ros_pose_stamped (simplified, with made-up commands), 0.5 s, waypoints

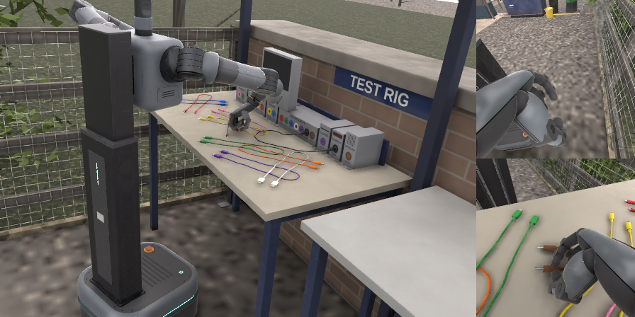R 477 -120 861, -31 -36 -88, -39 89 -23, 0, tips 17 33 108, 25 55 109, 6 44 70, -13 40 61. L 279 440 989, 5 47 -88, 97 19 15, 19, tips 17 -22 108, 26 -70 109, 6 -44 75, -13 -40 67. Base. Camera -948 -1327 1568, 70 59 -41, 67 -74 7
right_pose: {position: {x: 0.4772, y: -0.1200, z: 0.8609}, orientation: {x: 0.176, y: -0.953, z: 0.154, w: 0.191}}
right_gripper: {position: 0.0000}
right_thumb: {thumb_x: 0.0165, thumb_y: 0.0332, thumb_z: 0.1077}
right_index: {index_x: 0.0246, index_y: 0.0546, index_z: 0.1091}
right_middle: {middle_x: 0.0056, middle_y: 0.0441, middle_z: 0.0696}
right_ring: {ring_x: -0.0132, ring_y: 0.0404, ring_z: 0.0612}
left_pose: {position: {x: 0.2794, y: 0.4397, z: 0.9891}, orientation: {x: -0.601, y: -0.761, z: -0.205, w: 0.132}}
left_gripper: {position: 0.0185}
left_thumb: {thumb_x: 0.0174, thumb_y: -0.0220, thumb_z: 0.1078}
left_index: {index_x: 0.0261, index_y: -0.0704, index_z: 0.1087}
left_middle: {middle_x: 0.0056, middle_y: -0.0436, middle_z: 0.0747}
left_ring: {ring_x: -0.0131, ring_y: -0.0399, ring_z: 0.0670}
base: {forward: 0.0000, left: 0.0000, turn_left: 0.000}

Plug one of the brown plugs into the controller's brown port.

right_pose: {position: {x: 0.4775, y: -0.1199, z: 0.8711}, orientation: {x: 0.175, y: -0.953, z: 0.153, w: 0.192}}
right_gripper: {position: 0.0001}
right_thumb: {thumb_x: 0.0178, thumb_y: 0.0382, thumb_z: 0.1055}
right_index: {index_x: 0.0246, index_y: 0.0505, index_z: 0.1068}
right_middle: {middle_x: 0.0056, middle_y: 0.0441, middle_z: 0.0657}
right_ring: {ring_x: -0.0132, ring_y: 0.0414, ring_z: 0.0582}
left_pose: {position: {x: 0.2795, y: 0.4395, z: 0.9891}, orientation: {x: -0.601, y: -0.761, z: -0.205, w: 0.132}}
left_gripper: {position: 0.0187}
left_thumb: {thumb_x: 0.0176, thumb_y: -0.0220, thumb_z: 0.1078}
left_index: {index_x: 0.0266, index_y: -0.0704, index_z: 0.1087}
left_middle: {middle_x: 0.0056, middle_y: -0.0433, middle_z: 0.0748}
left_ring: {ring_x: -0.0133, ring_y: -0.0399, ring_z: 0.0671}
